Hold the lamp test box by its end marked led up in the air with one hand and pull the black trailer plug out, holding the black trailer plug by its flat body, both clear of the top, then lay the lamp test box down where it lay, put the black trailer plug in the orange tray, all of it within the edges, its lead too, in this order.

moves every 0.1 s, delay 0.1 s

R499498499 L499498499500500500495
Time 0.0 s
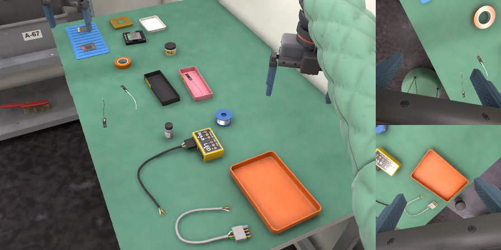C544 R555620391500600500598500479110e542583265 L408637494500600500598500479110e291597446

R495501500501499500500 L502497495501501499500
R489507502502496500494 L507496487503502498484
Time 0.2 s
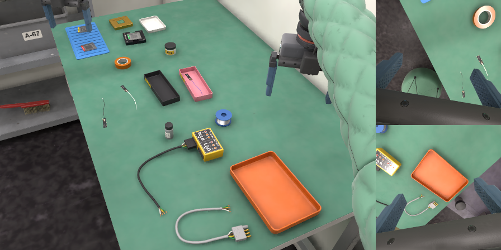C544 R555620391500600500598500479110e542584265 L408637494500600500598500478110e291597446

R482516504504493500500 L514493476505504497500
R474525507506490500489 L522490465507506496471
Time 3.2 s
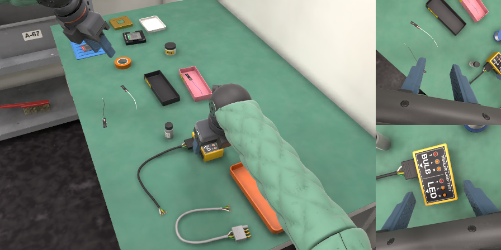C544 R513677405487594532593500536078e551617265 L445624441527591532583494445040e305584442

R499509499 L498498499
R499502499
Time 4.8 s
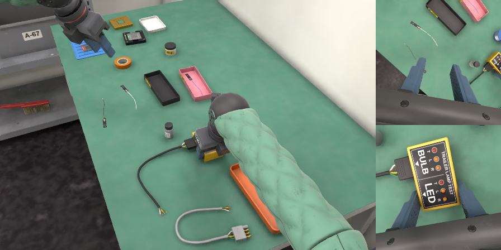C544 R513679405487594531593500537057e551618265 L445624441527591532583494445040e305584442

R498467500501499500500 L503497492501501499500
R496458500501498500500 L508495485503503498500
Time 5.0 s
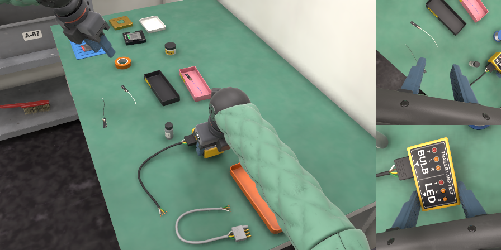C544 R513672405487594532593500537057e551617265 L446624440528591532583494444040e306584442

R493454499500497500500 L514493477505504497500
R491455499500495500500 L518491472505505497500
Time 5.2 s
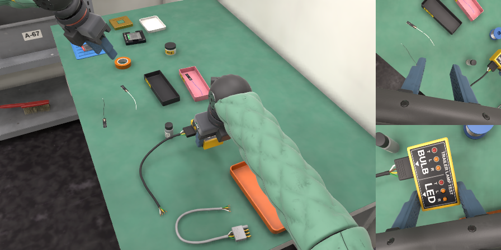C544 R511663405487594532592500539057e551621266 L449623435531589534581494442040e308582441

R490458499500495500500 L520491470505505497500
R491463499500495500500e504583542 L520492471506505497500
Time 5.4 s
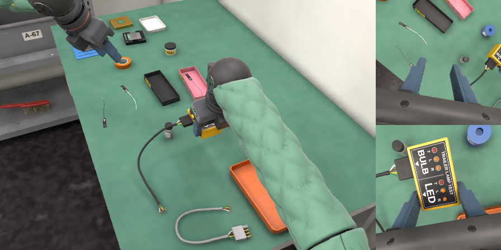C544 R510654405486594531591500542057e553634271 L453621429534587536579495439040e313580440

R490464500500495500500e501563545 L519492471506506496500e521492493
R487463500500494500500e499541545 L519491469506506496500
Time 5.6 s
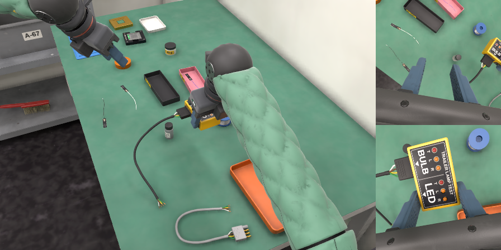C544 R508647405484594531589500546057e553647280 L458620423537584539576496435040e317578438

R484460500500493500500 L518490468506506496500
R482461500500492500500 L520491465506506496500
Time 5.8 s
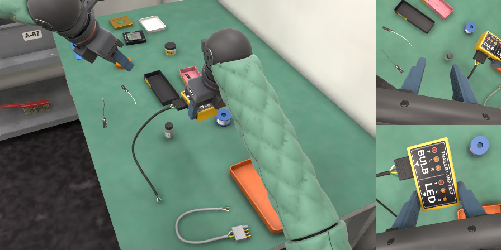C544 R505639405483594530587500550057e553652289 L462618416541582541573497432040e321575436

R478463501500489500500 L522490466506506496500
R476468501500487500500 L522490466506506496500
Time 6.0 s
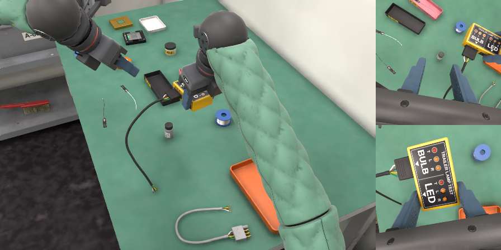C544 R501631405481594528582500557057e552655298 L467616409545579542570498429040e326573434

R479478501500490500500e497504530 L517492473505505496500
R486487500500493500500e499498513 L510494482504504497500
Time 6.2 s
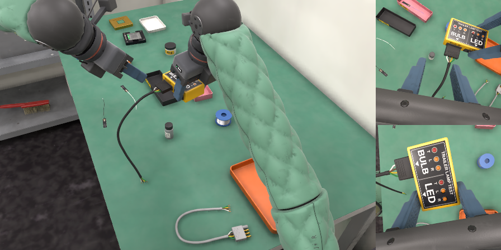C544 R497626406479594526578500563057e551655306 L472615403549576544567499426040e330571432

R492493499 L503496491
R496496499 L500497496
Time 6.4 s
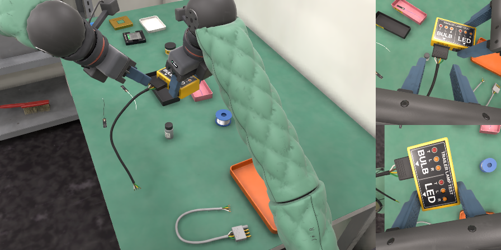C544 R495625406478594526575500566057e551654307 L473614401550574544566500425040e331570431

hold
L499499500
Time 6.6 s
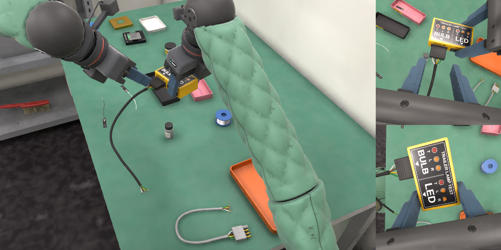C544 R495625406478594526575500566057e551654307 L473614401550574544566500425040e332570431

hold
hold
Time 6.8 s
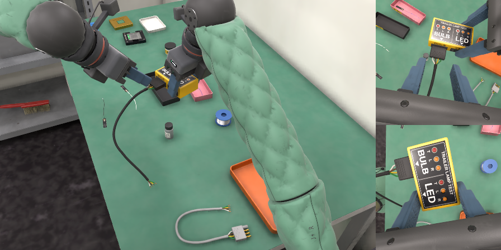C544 R495625406478594526576500566057e551654307 L473614401550574544566500425040e331570431

hold
hold
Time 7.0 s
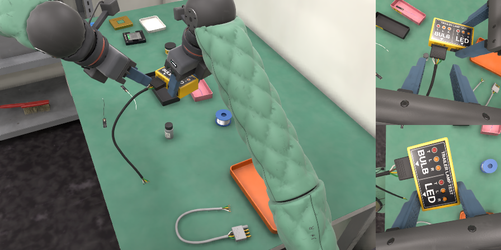C544 R495625406478594526576500566057e551654307 L473614401550574544566500425040e331570431

hold
hold
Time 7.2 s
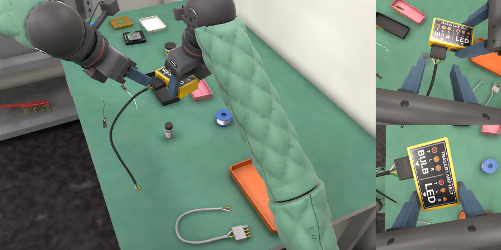C544 R495625406478594526576500565057e551654307 L473614401550574544566500425040e331570431

hold
hold
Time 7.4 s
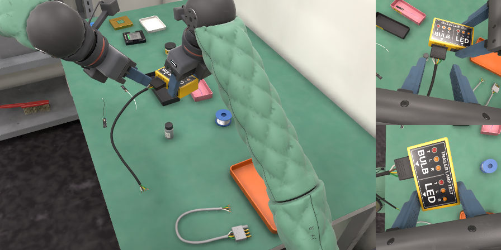C544 R495625406478594526576500565057e551654307 L473614401550574544566500425040e331570431

hold
hold
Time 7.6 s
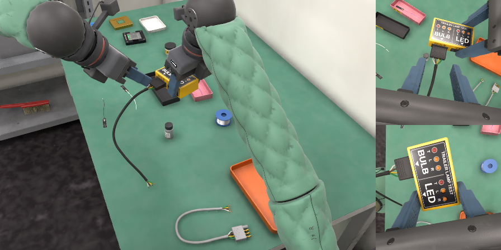C544 R495625406478594526576500565057e551654307 L473614401550574544566500425040e331570431

hold
hold
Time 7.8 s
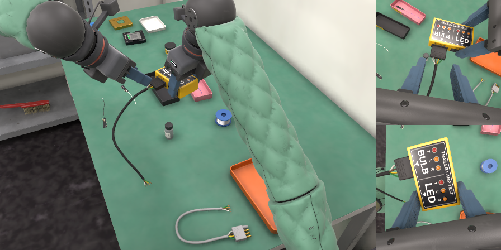C544 R495625406478594526576500565057e551654307 L473614401550574544566500425040e331570431

hold
hold
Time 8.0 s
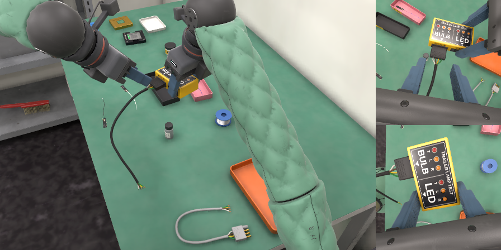C544 R495625406478594526576500565057e551654307 L473614401550574544566500425040e331570431

hold
hold
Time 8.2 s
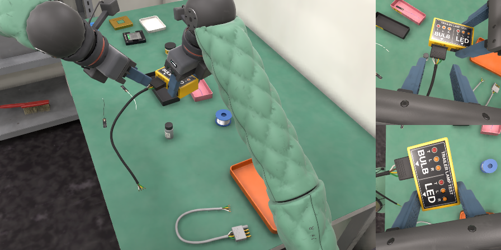C544 R495625406478594526576500565057e551654307 L473614401550574544566500425040e331570432

hold
hold
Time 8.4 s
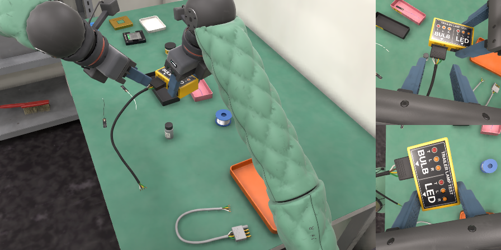C544 R495625406478594526576500565057e551654307 L473614401550574544566500425040e331570432

hold
hold
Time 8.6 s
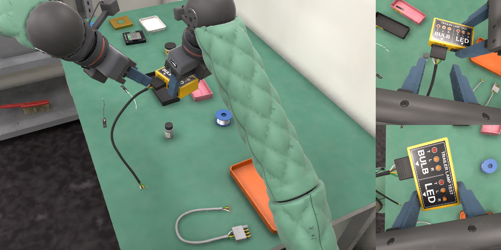C544 R495625406478594526576500565057e551654307 L473614401550574544566500425040e331570432

hold
L502503502
L505508504
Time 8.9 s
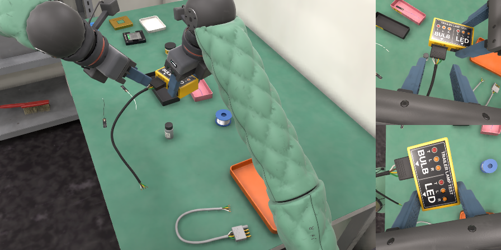C544 R495625406478594526576500565057e551654307 L473614401550574544566500425040e332571432

L508512507
L509513508
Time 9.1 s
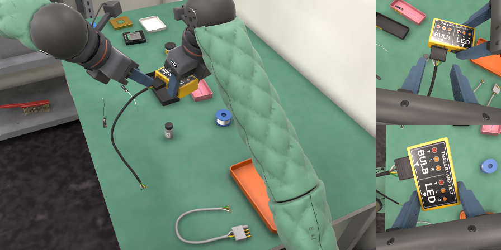C544 R495625406478594526576500565057e551654307 L475617403550574544566500425040e333572432

L508513508
L507510506
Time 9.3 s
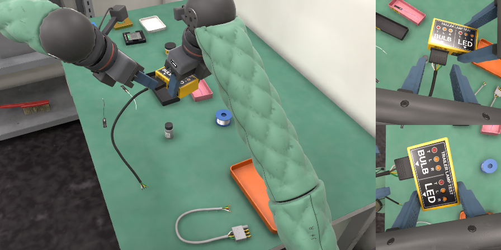C544 R495625406478594526576500565057e551654307 L477620405550574544566500425040e335574433

L506509505
L504507504
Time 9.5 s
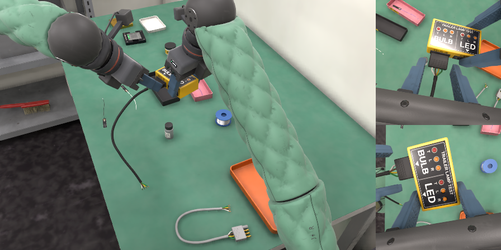C544 R495625406478594526576500565057e551654307 L479623406550574544566500425040e336576433

L502503502
L500500500
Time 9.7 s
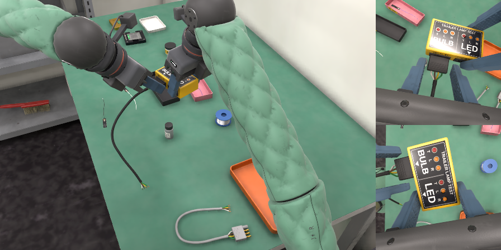C544 R495625406478594526576500565057e551654307 L480624407550574544566500425040e336577433

hold
L498498499500500500460
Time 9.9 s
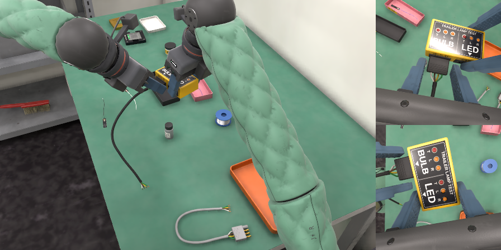C544 R495625406478594526576500565057e551654307 L480625407550574544566500425040e337577433

hold
hold
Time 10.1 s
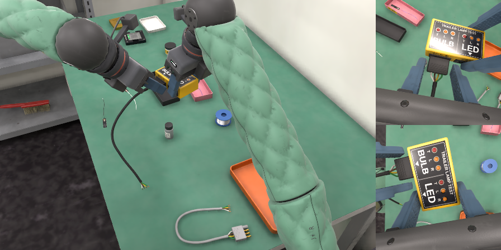C544 R495625405478594526576500565057e551654307 L480625407550574544566500425031e336577433

hold
hold
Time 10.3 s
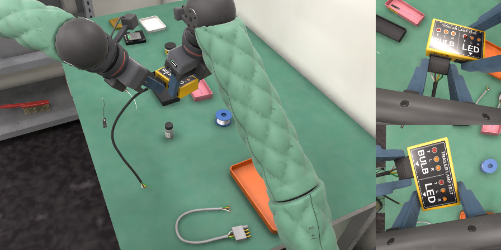C544 R495625405478594526576500566057e551654307 L480625407550575544566500425031e336577433

L499498499
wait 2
R499498500501501500500e501499495 L498498498
R500498501501502500500e502494492 L497498497
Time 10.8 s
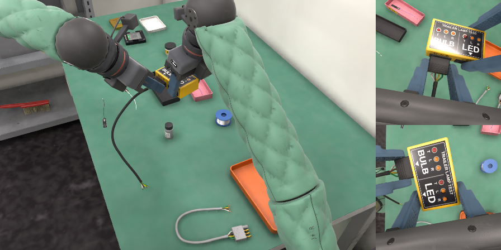C544 R495625406478594526576500565057e551654307 L480625407550574544566500425031e336577433

R501498502501503499500e502492492
R502498503501504499500e502492492 L496498496
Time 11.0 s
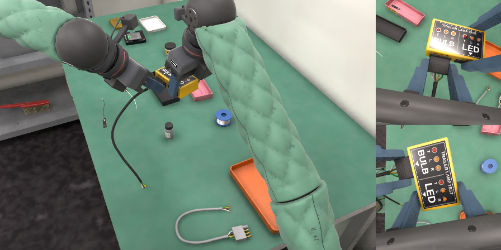C544 R495625406478594526576500565057e552652305 L480625407550574544566500425031e336577433

R503498503e502492491 L495498495
R504498503501505499500e502492491 L494498493499499501500
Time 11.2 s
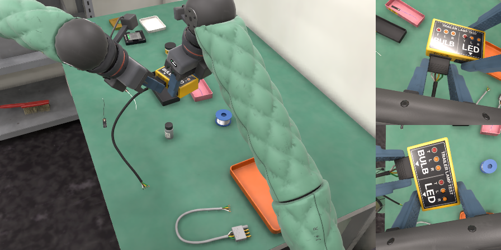C544 R495625406478594526576500565057e552650304 L480625408551574545566500425031e336577433

R505498504e502491491 L493498492
R506498504502506498500e501494494 L492498491
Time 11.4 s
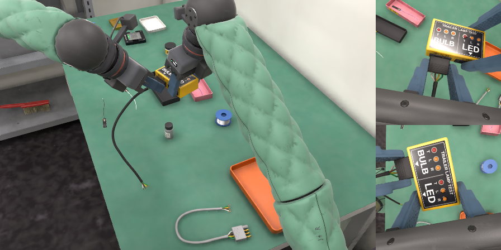C544 R495625406478594526576500566057e553648302 L480625407550574545567500425031e336576433

R506497505e501497495
L493498493
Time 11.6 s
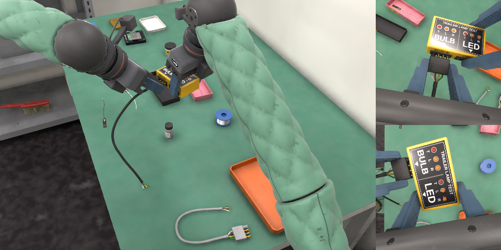C544 R497625407480594528578498563057e553647301 L479625406550574544566500425031e336576433

R500498501
hold
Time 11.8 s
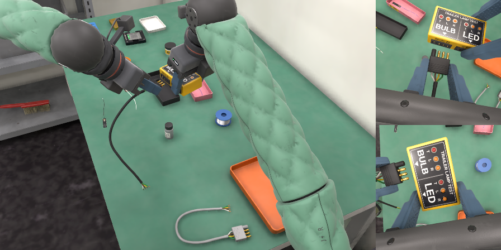C544 R497625407481594528579498561057e553646301 L478625405550575544566500425031e336576433

hold
hold
